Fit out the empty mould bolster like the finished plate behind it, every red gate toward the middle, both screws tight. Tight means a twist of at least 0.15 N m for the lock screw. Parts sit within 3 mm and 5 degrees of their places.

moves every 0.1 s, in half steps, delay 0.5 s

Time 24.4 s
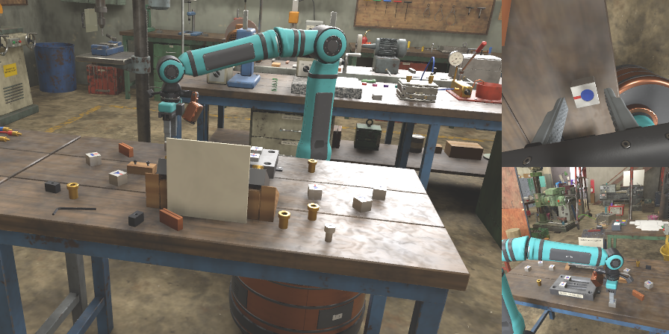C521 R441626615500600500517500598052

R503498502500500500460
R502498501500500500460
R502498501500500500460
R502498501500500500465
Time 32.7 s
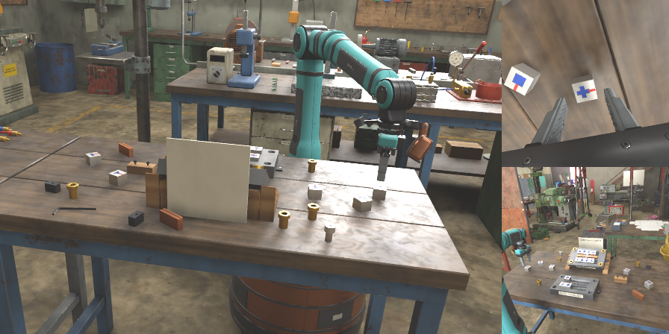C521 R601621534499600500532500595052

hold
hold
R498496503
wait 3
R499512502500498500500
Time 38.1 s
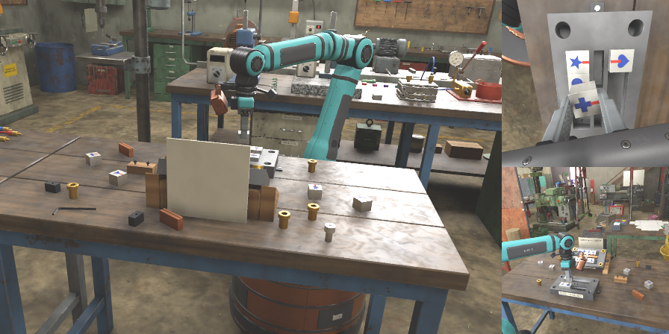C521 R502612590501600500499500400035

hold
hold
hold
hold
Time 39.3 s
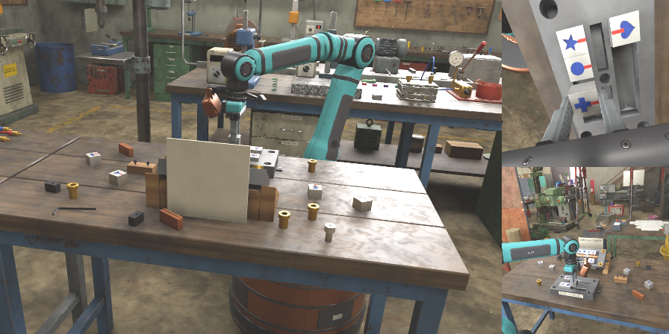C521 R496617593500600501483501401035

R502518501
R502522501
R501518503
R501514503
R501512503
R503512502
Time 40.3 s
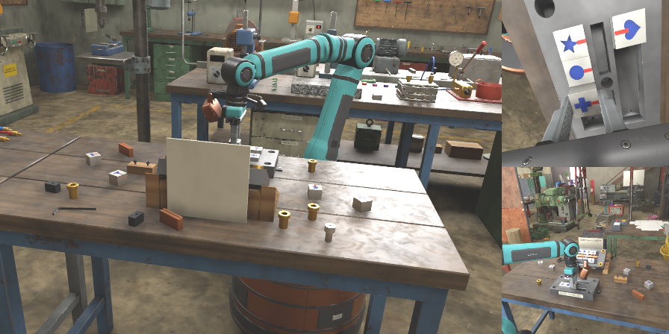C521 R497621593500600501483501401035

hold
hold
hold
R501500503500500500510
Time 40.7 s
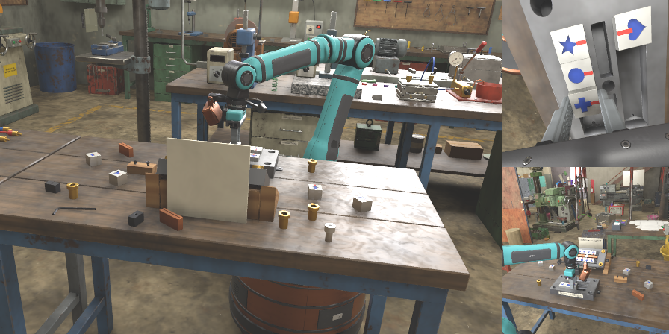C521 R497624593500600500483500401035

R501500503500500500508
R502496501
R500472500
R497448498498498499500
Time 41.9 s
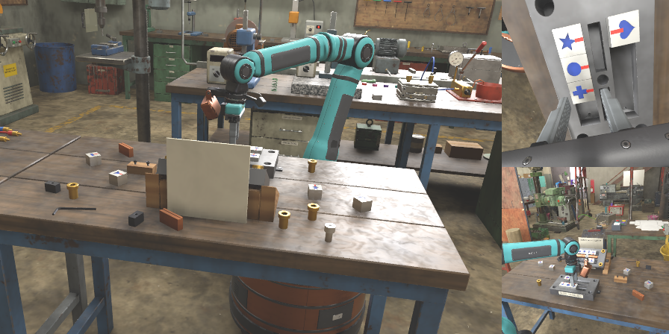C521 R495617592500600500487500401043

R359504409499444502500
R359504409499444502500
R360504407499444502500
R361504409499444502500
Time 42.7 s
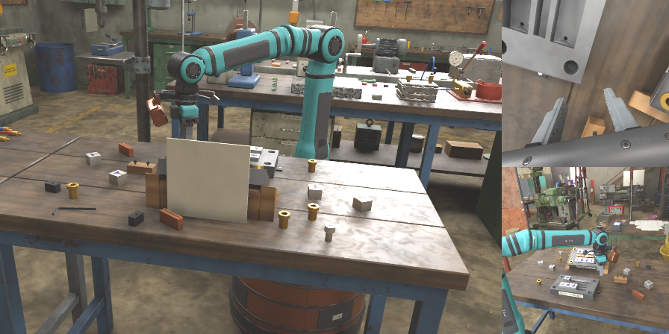C521 R457616566500600500538500408052

R418506447499466502500
R436512459499474502500
R459522472499482502500
R475530483
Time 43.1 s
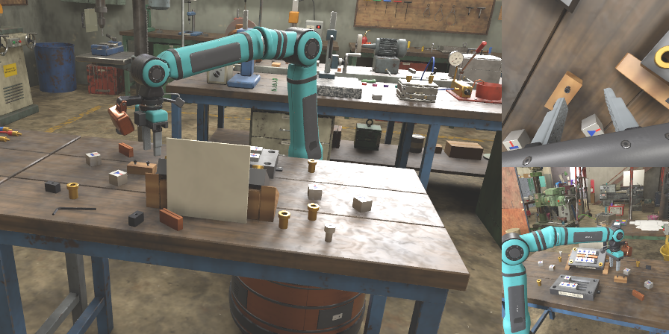C521 R434617551500600500565500424052

R488526492500494500500
R497514498
hold
hold
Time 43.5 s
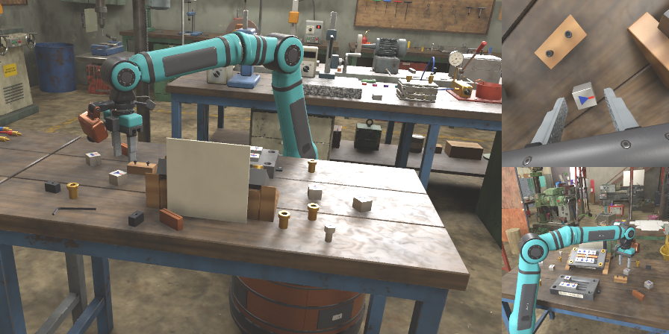C521 R419618541500600500580500440052

hold
hold
hold
hold
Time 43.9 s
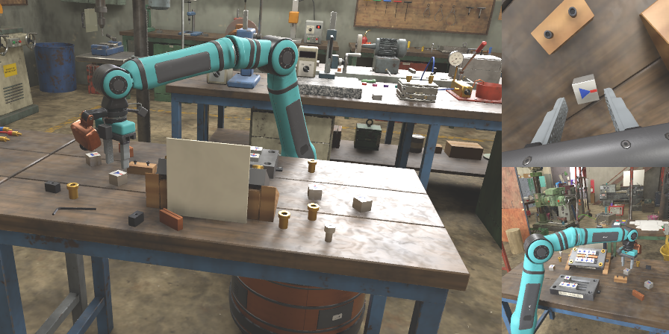C521 R415622539500600500583500444052

R504496501
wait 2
R503510499
R503526499499498502500
R503536499
R503538502
R503530502500498500500
R502524501
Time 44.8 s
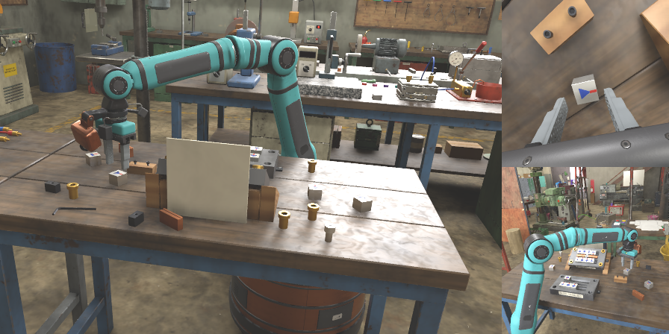C521 R415623539500600500583500444052

R502512501
hold
hold
R502498501500500500460
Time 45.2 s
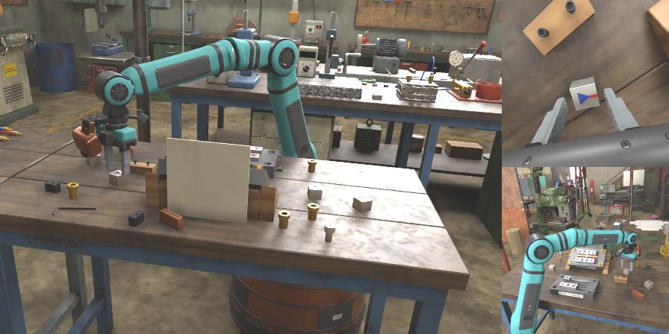C521 R415628539500600500583500445052

R502498501500500500460
R502498501500500500460
R503496499500500500490
R503496499500500500490
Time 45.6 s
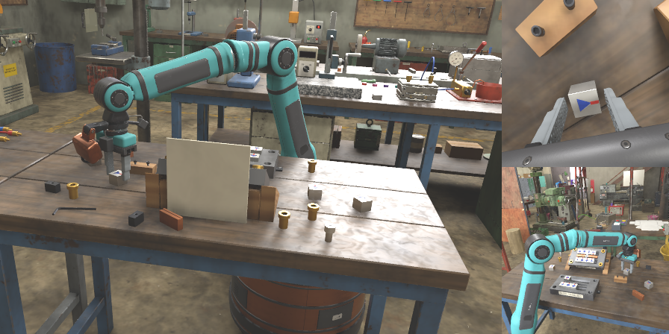C521 R415631539500600500584500445052

R503496499500500500490
hold
hold
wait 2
R507468504500502500500
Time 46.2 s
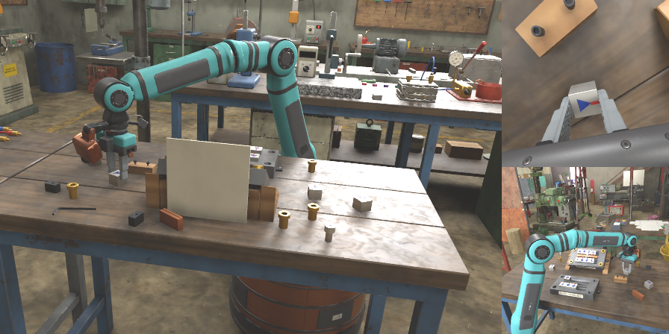C521 R415631539500600500584500445035

R513438509500504500500
R535416526499514502500
R561414546499526502500
R592436572499542502500
R613458586500552500500
R627476598500558500500
R632480601500560500500
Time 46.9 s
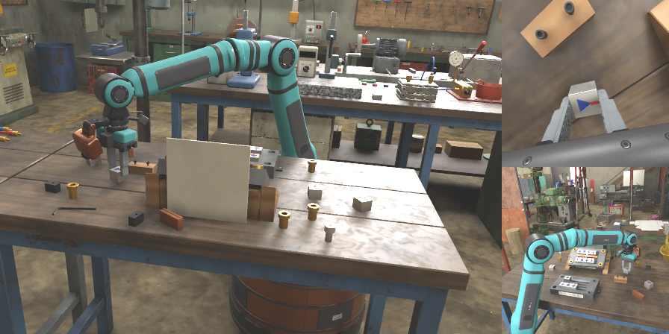C521 R416628539500600500583500444035

R635482604500560500500
R637482605501560498500
R640484604501560498500
R638484603501562498500
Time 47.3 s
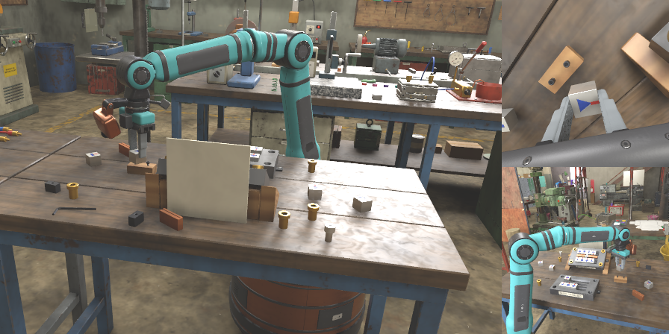C521 R430617550499600500568500427035

R636484602500560500500
R630484600500560500500
R618484590500552500500
R601488576501546498500
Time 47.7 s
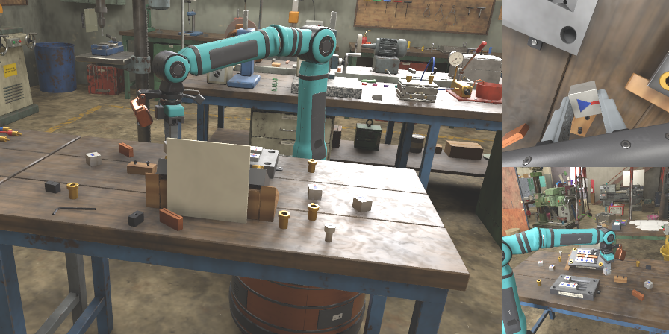C521 R451615567499600500540500408035

R581494559501536498500
R561504546501528498500
R542516534500518500500
R526526522500510500500
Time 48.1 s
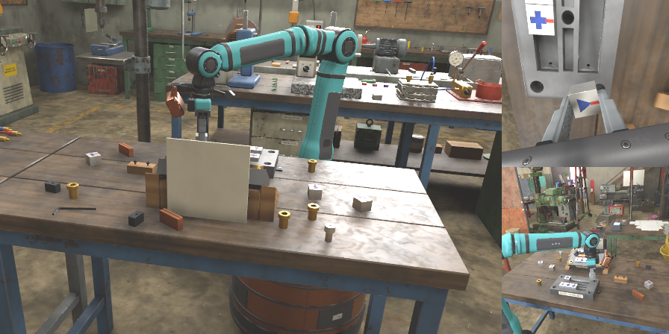C521 R473613583499600499507499400035

R514522512
R506512506500502500500
hold
hold
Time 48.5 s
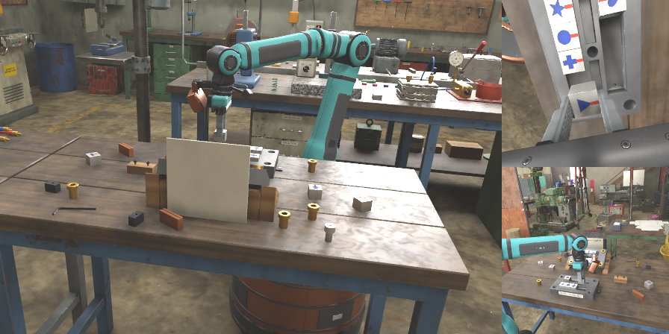C521 R485612592500600500488500401035

hold
hold
hold
hold
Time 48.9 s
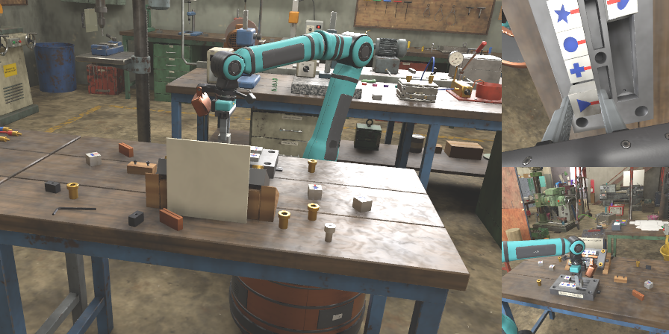C521 R488617594500600500483500401035

R499498502
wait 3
R502496501
hold
hold
R502508501
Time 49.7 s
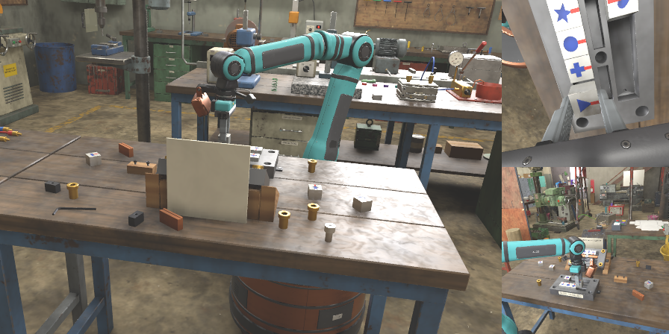C521 R488617595500600500483500401035

R502518501
R502524501
R502520501
R501514503
R501510503
R502512501
R504516501
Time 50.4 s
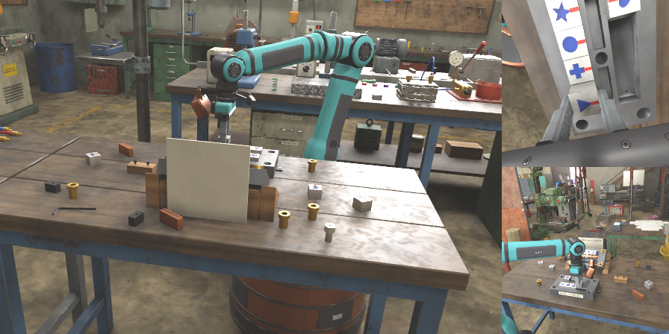C521 R488619594500600500483500401035

R504518501
R502516501
R502510501
hold
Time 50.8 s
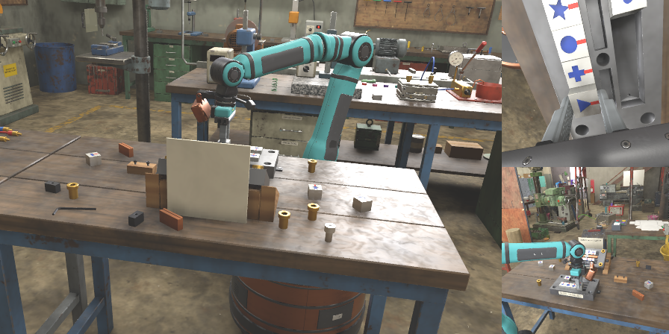C521 R488622595500600500483500401035

hold
hold
R501500503500500500510
R501500503500500500508
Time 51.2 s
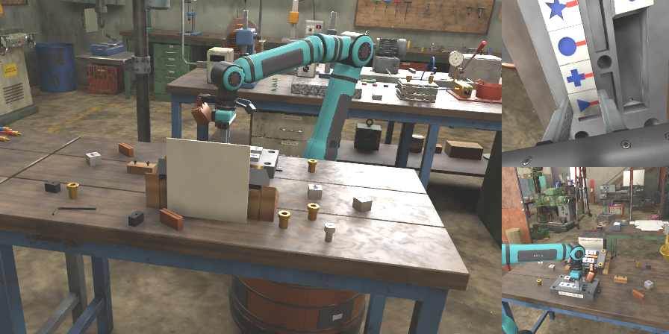C521 R488625594500600500483500401035

hold
R502498501
R502494501
R503472499
R504448498
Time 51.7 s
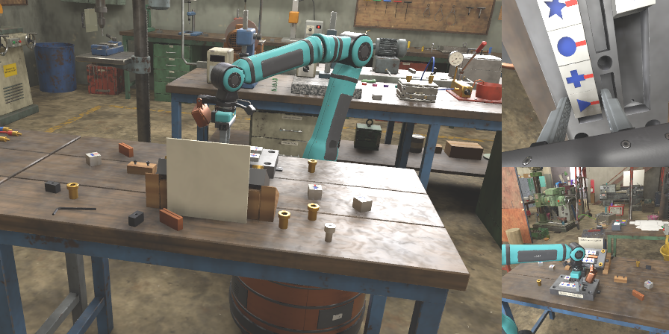C521 R488625594500600500483500401043

R519436486500498500500
R535438473500494500509
R557458454500490500500
R576478438500486500500
R594492421498484499500
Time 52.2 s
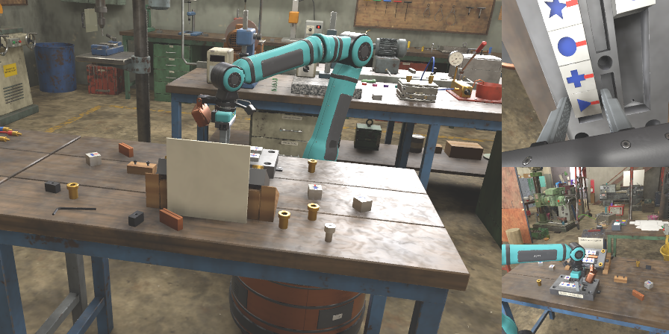C521 R488625594500600500483500401043

R611500408498480499500
R619502402498478499500
R624502398498478499500
R627502395498478499500
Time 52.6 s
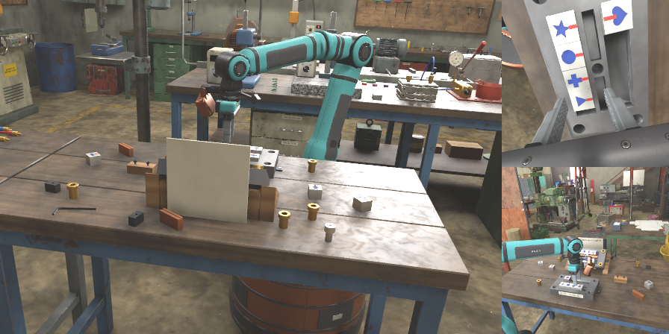C521 R493616591500600500486500401052

R628502393498478499500
R630504390499478497500
R632504391499476497500
R633504389498476496500
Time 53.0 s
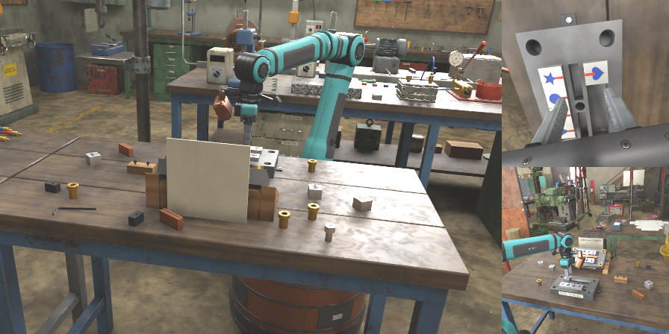C521 R509615577499600500496500400052

R632504391497476498500
R632502391497476498500
R632504391499476497500
R632504391499478497500
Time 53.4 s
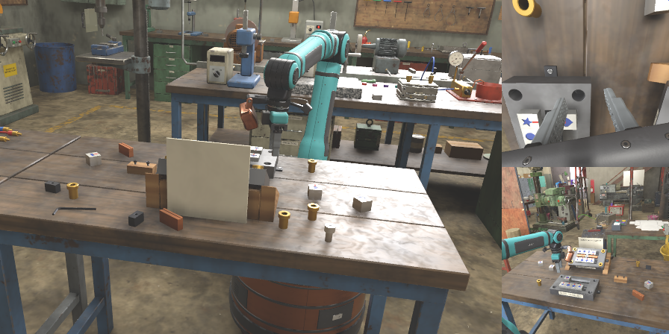C521 R529615560498600501508501400052

R628504393499478497500
R618502404498480499500
R603502415498482499500
R583506431499486497500
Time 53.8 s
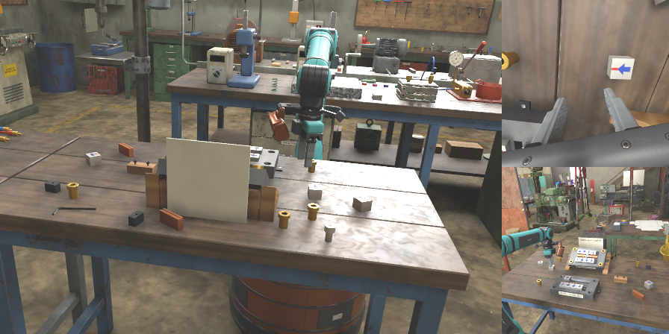C521 R547616544499600500520501402052

R566512446499488497500
R545522463
R529532479498494499500
R514530490
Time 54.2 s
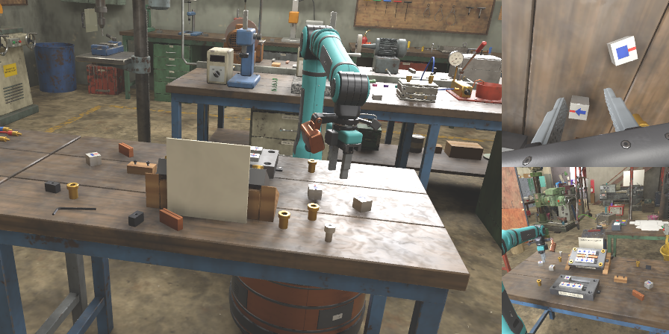C521 R570617525499600500533501406052

hold
hold
hold
hold
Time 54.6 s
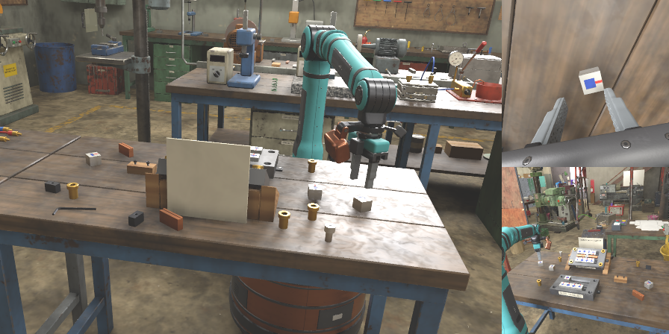C521 R582619515499600501540501408052

hold
hold
hold
R497496501
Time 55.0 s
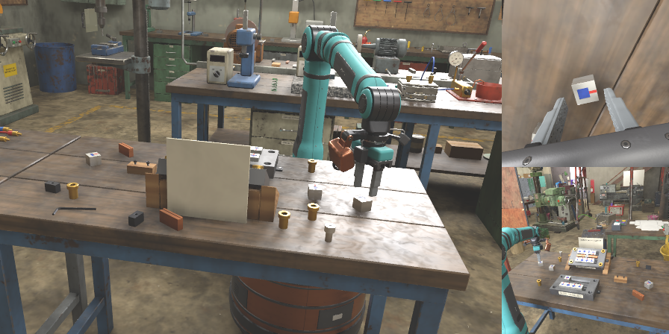C521 R584623513499600500541500409052

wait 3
R501512503
R501526503500498500500
R501538503
R498538503
R498532503
R498524503
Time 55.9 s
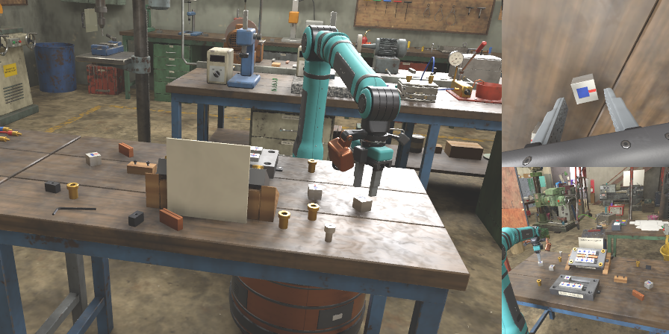C521 R584622513500600500541500409052

R499514502
hold
hold
R501498503498500499460
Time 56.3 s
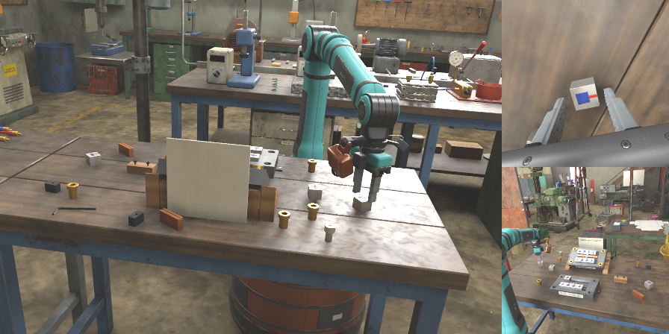C521 R584627513500600500542500409052

R501498503498500499460
R501498503500500500460
hold
hold
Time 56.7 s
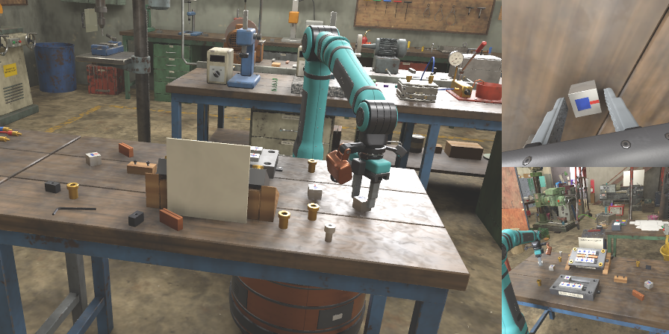C521 R584631513500600500542500409052

R499498502500500500465
hold
hold
hold
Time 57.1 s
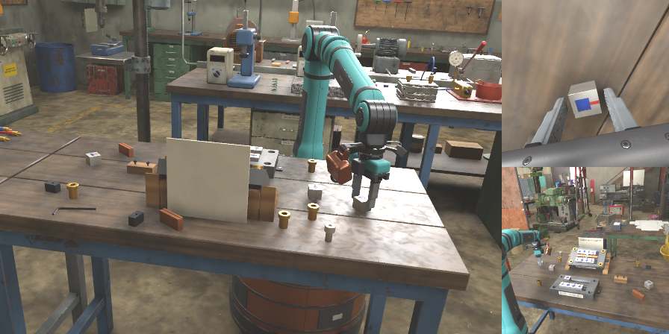C521 R584631513500600500542500409052

hold
R494472506500496500500
R488448511500488500500
R469434525500474500500
R451438540500456500500
R430456554500440500500
R417470565500428500500
R407480573500418500500
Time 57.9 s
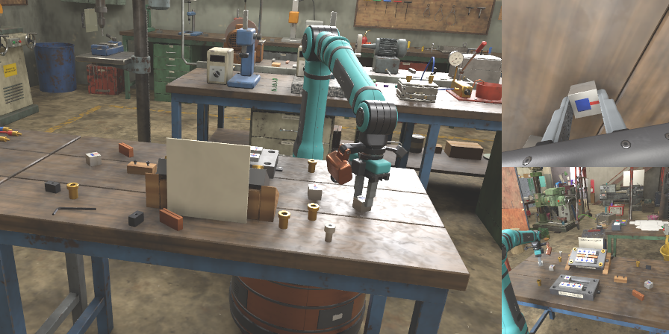C521 R584631513500600500542500409035

R402482576500412500500
R400484580500410500500
R398482579499410502500
R397482580499408502500
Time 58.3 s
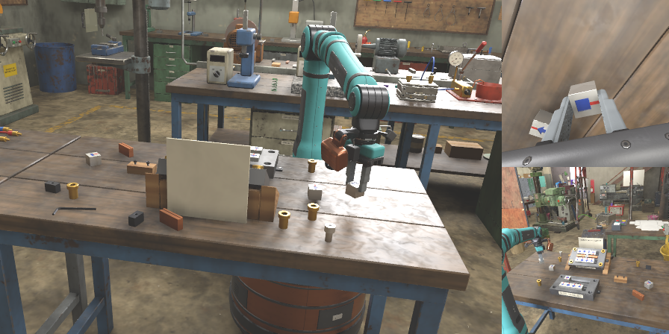C521 R577622518500600500560500420035

R397482580499408502500
R397484580502408501500
R397484580502408501500
R398484579502408501500
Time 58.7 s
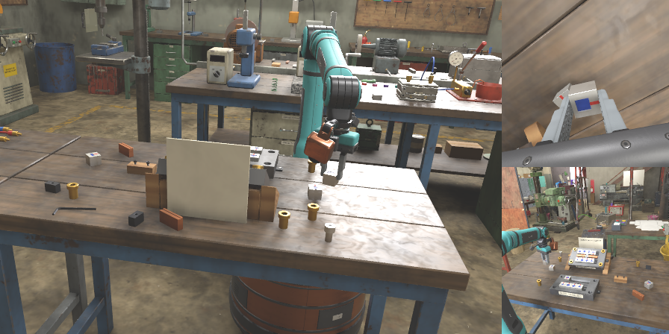C521 R564620528501600500587500450035

R397482580499408502500
R397484580499410502500
R397482580501410503500
R398484579502410501500
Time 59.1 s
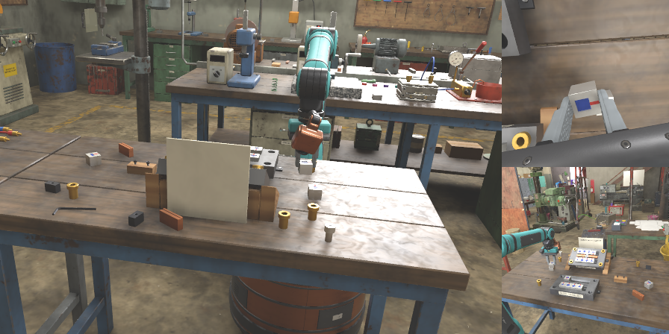C521 R545617542501600500600499506035

R403484575502412501500
R414486567502422501500
R424488559501432503500
R438494549501444503500
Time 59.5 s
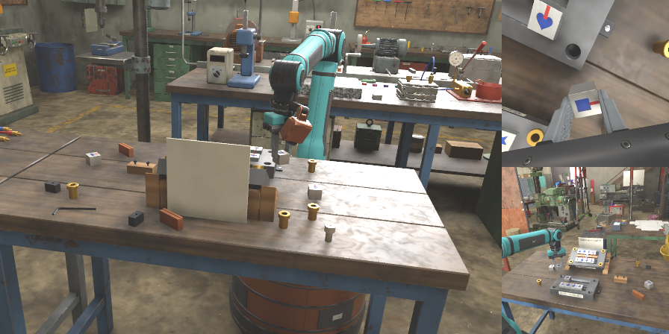C521 R529615555501600499584500554035

R448502542501454503500
R463516530502468501500
R475526519502478501500
R488522511
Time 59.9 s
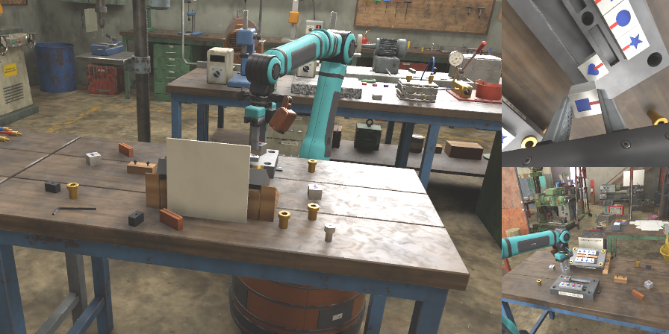C521 R513613566501600500548500588035

R495512504
hold
hold
hold
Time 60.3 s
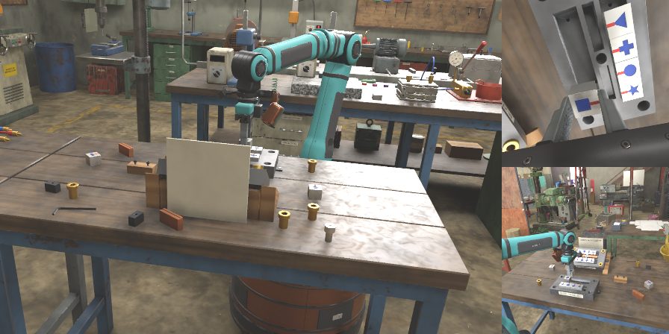C521 R504613574500600500522500598035

hold
hold
hold
R503496502
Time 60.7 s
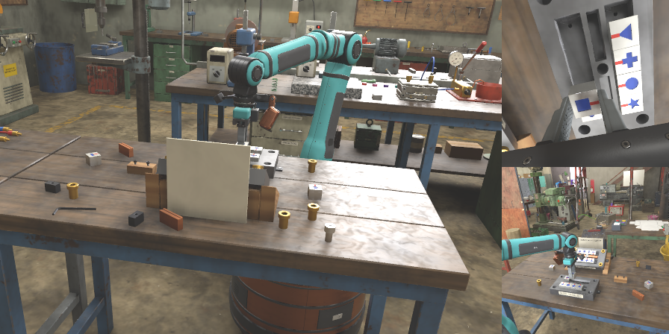C521 R502617575500600500517500599035

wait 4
R499510502
R499520502
R499524502
R500518500
R502512501
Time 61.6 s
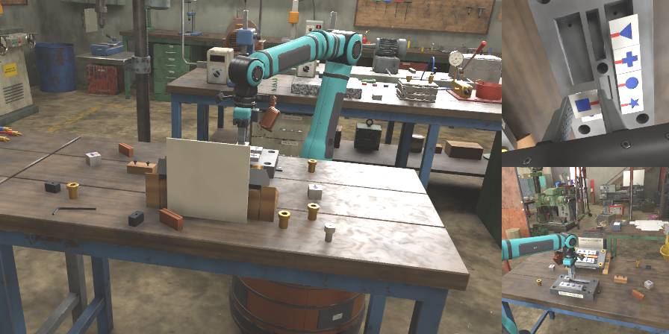C521 R503617575500600500517500599035

R502510501
R503514502
R503516502
R503518502
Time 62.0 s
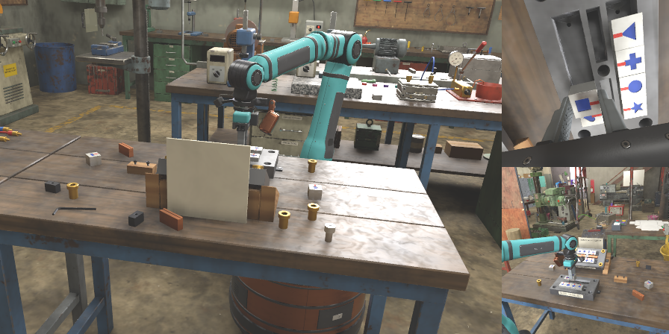C521 R502620575500600500517500599035

R502516501
R502510501
hold
hold
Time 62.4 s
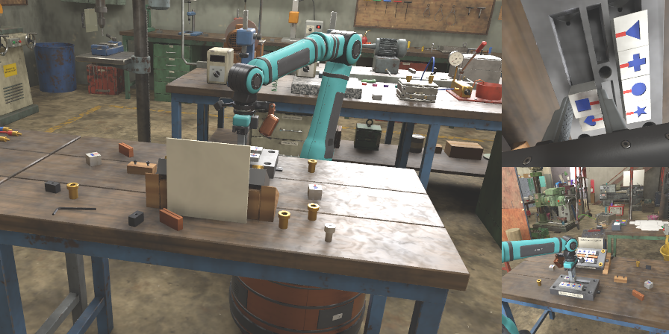C521 R503623575500600500517500599035

hold
hold
R502500501500500500510
R502500501500500500508
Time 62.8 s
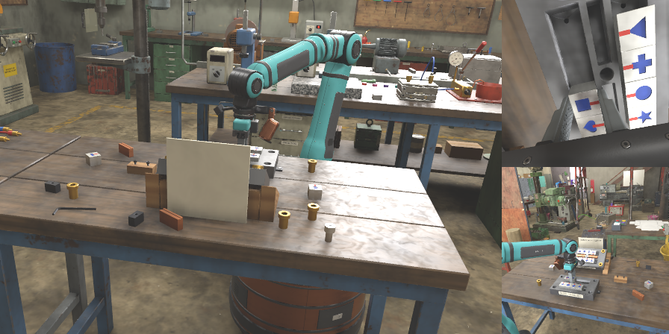C521 R503626575500600500517500599035

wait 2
R501484503
R502460501
R509442494
R523436480500498500500
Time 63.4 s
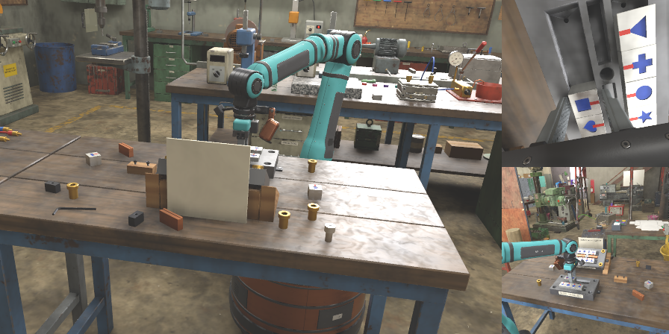C521 R503626574500600500517500599043

R544448464500498500509
R562468448500496500500
R583488431
R601500411498494499500
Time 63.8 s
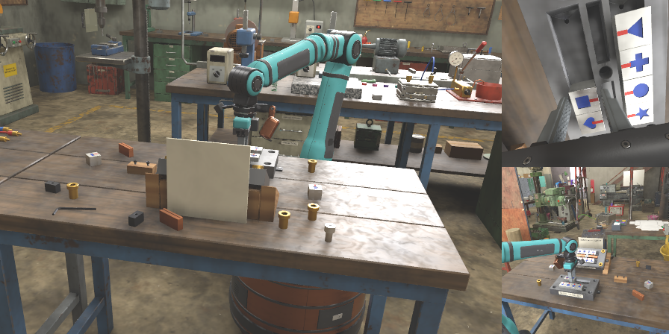C521 R503623574500600500517500599043

R614504399498494499500
R623504393498494499500
R626506392498494499500
R626506392498494499500
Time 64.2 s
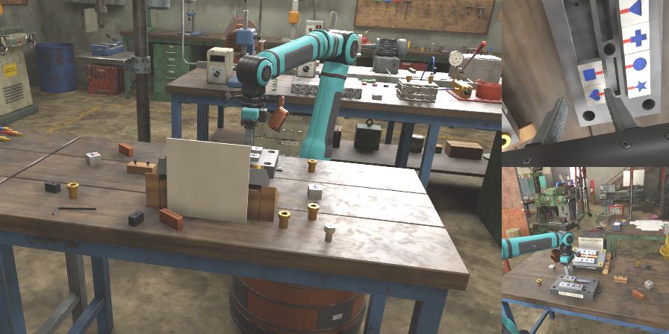C521 R508615570500600501516499599052

R616506400498494499500
R604504411499494497500
R587508426
R569512441498496496500
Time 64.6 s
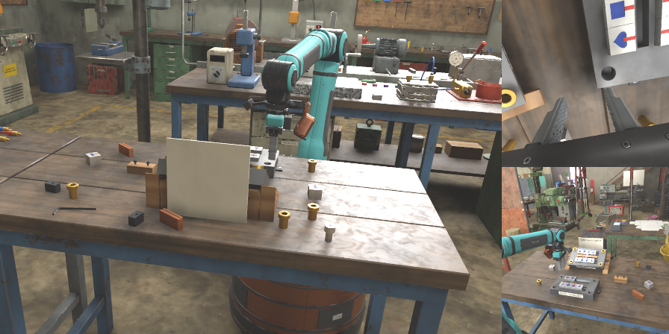C521 R527616552499600501513499599052

R551522457
R532532474498498499500
R519532486
hold
